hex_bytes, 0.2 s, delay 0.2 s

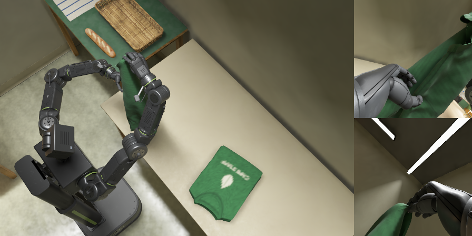R -250 1229 800, -59 27 76, -16 -96 21, 0, tips 11 37 105, 19 43 106, 3 43 107, -11 38 103, -23 40 92. L -320 1615 864, 30 8 -95, -95 0 -30, 29, tips 12 -18 104, 18 -60 105, 3 -61 105, -10 -62 102, -23 -63 92. Base. Camera 2030, -4 92 40, 100 4 0

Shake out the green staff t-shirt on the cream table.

800800800800800800FFF8008008008008008008008008008008008008008008007FC800855800800800A24800800800800800800800800800800800800800800800800800800
